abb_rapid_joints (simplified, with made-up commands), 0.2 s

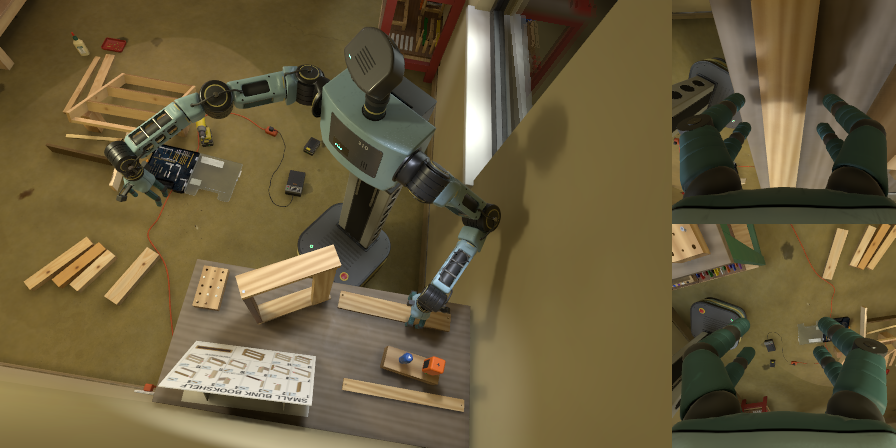R joints 96 34 -119 32 -66 80 -117, 612 -422 272, 0 -1 -100, 38 -93 1, 70, tips 19 -43 131, 19 43 131, -19 43 131, -19 -43 131. L joints -46 37 28 113 46 -79 -154, 231 466 61, 0 0 -100, 85 53 0, 80, tips 19 48 131, 19 -48 131, -19 -47 131, -19 48 131. Torso joints 832. Base. Camera 698 364 1441, -34 -22 -91, -68 73 8
T_ROB_R: MoveAbsJ [95.9,34.0,-119.1,32.4,-66.0,80.5,-116.9], v10, fine, tool0;
T_ROB_R: g_MoveTo 69.9;
T_ROB_R: Set_thumb [18.7,-42.9,130.8];
T_ROB_R: Set_index [18.6,43.2,131.2];
T_ROB_R: Set_middle [-18.6,42.9,131.1];
T_ROB_R: Set_ring [-18.6,-42.8,131.0];
T_ROB_L: MoveAbsJ [-45.9,37.3,28.3,113.1,46.3,-79.4,-154.3], v10, fine, tool0;
T_ROB_L: g_MoveTo 80.1;
T_ROB_L: Set_thumb [18.5,48.1,131.4];
T_ROB_L: Set_index [18.6,-48.2,130.9];
T_ROB_L: Set_middle [-18.6,-47.4,131.3];
T_ROB_L: Set_ring [-18.6,47.6,131.4];
Set_torso [832.0];
Set_base [0.0,0.0,0.0];

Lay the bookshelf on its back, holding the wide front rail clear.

T_ROB_R: MoveAbsJ [95.8,33.9,-119.1,32.2,-66.0,80.5,-117.0], v10, fine, tool0;
T_ROB_R: g_MoveTo 70.2;
T_ROB_R: Set_thumb [18.5,-43.0,130.8];
T_ROB_R: Set_index [18.6,42.8,131.2];
T_ROB_R: Set_middle [-18.6,42.8,131.2];
T_ROB_R: Set_ring [-18.6,-43.1,131.0];
T_ROB_L: MoveAbsJ [-44.1,37.3,25.2,110.0,45.0,-76.9,-154.6], v80, fine, tool0;
T_ROB_L: g_MoveTo 80.2;
T_ROB_L: Set_thumb [18.5,48.4,131.4];
T_ROB_L: Set_index [18.6,-48.2,131.6];
T_ROB_L: Set_middle [-18.6,-47.7,131.3];
T_ROB_L: Set_ring [-18.6,47.9,131.3];
